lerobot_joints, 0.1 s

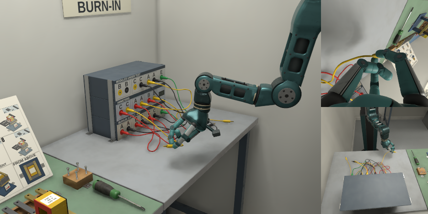R joints -22 1 100 4 -97 -40, 417 216 934, 33 63 -70, 33 62 71, 19, tips 0 29 106, 11 6 150, -10 6 150. Torso joints 836. Base. Camera -133 1079 1441, 55 -77 -34, -82 -58 -1
{"j1.pos": -21.7, "j2.pos": 1.1, "j3.pos": 100.2, "j4.pos": 3.8, "j5.pos": -97.0, "j6.pos": -39.9, "grip.pos": 13, "thumb_x.pos": 0.0, "thumb_y.pos": 29.4, "thumb_z.pos": 106.2, "index_x.pos": 10.5, "index_y.pos": 6.1, "index_z.pos": 150.0, "middle_x.pos": -10.5, "middle_y.pos": 6.0, "middle_z.pos": 149.8, "t1.pos": 835.6, "forward.pos": 0.0, "left.pos": 0.0, "turn_left.pos": 0.0}

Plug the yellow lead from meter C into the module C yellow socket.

{"j1.pos": -17.4, "j2.pos": -3.3, "j3.pos": 106.6, "j4.pos": 6.4, "j5.pos": -94.7, "j6.pos": -36.3, "grip.pos": 13, "thumb_x.pos": 0.0, "thumb_y.pos": 29.5, "thumb_z.pos": 106.1, "index_x.pos": -10.4, "index_y.pos": -5.8, "index_z.pos": 134.5, "middle_x.pos": 10.6, "middle_y.pos": -6.0, "middle_z.pos": 134.3, "t1.pos": 835.6, "forward.pos": 0.2, "left.pos": 0.0, "turn_left.pos": 0.0}
